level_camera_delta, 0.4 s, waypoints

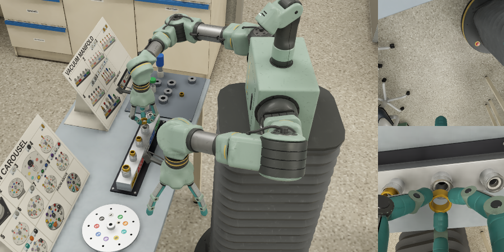R -160 1221 1353, 0 100 0, 76 0 65, 22, tips 0 -19 146, 16 9 146, -17 10 146. L -23 1028 818, 0 100 0, 0 0 100, 142, tips 0 82 147, 71 -41 147, -71 -41 147. Base. Camera 2190, 1 68 73, 100 -1 0

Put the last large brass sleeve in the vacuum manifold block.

R500500502500500500485t500504499i494496498m505497498 L500500500500500500500 B500500500
